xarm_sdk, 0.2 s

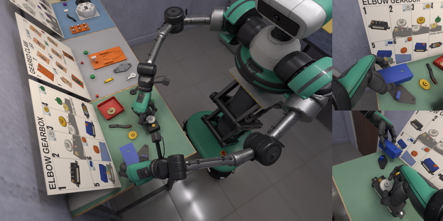R 589 -49 50, -18 31 -93, 87 49 0, 20, tips 17 22 107, 17 69 108, 6 45 63, -10 43 56, -21 41 51. L 733 104 82, 0 -56 -83, -100 0 0, 46, tips 15 -16 124, 23 -77 125, 7 -77 125, -10 -43 55, -22 -42 51. Base. Camera 753 334 795, -28 -45 -85, -88 47 5
right.set_servo_cartesian([589.3, -49.3, 49.9, 180.0, -21.0, 119.3])
right.set_gripper_position(180)
right.move_thumb(17.0, 21.9, 107.2)
right.move_index(17.2, 69.5, 108.1)
right.move_middle(6.5, 44.8, 63.0)
right.move_ring(-10.0, 43.4, 56.2)
right.move_little(-21.5, 41.5, 51.4)
left.set_servo_cartesian([733.2, 103.6, 81.7, 180.0, -33.8, -90.2])
left.set_gripper_position(412)
left.move_thumb(15.0, -15.6, 124.3)
left.move_index(23.5, -77.0, 125.5)
left.move_middle(7.2, -77.2, 125.3)
left.move_ring(-9.8, -42.8, 55.4)
left.move_little(-22.0, -41.6, 50.6)
base.move(0.0, 0.0, 0.0)

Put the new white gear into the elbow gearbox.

right.set_servo_cartesian([588.4, -49.3, 44.5, 179.9, -21.0, 119.3])
right.set_gripper_position(47)
right.move_thumb(16.9, 25.8, 105.3)
right.move_index(18.2, 63.3, 105.9)
right.move_middle(6.5, 44.8, 62.9)
right.move_ring(-10.1, 43.1, 55.8)
right.move_little(-21.4, 41.6, 51.5)
left.set_servo_cartesian([733.1, 103.6, 82.0, 180.0, -33.8, -90.2])
left.set_gripper_position(279)
left.move_thumb(20.2, -62.5, 106.3)
left.move_index(21.4, -53.8, 120.0)
left.move_middle(6.1, -54.7, 117.8)
left.move_ring(-9.9, -43.0, 55.0)
left.move_little(-21.5, -41.2, 50.9)
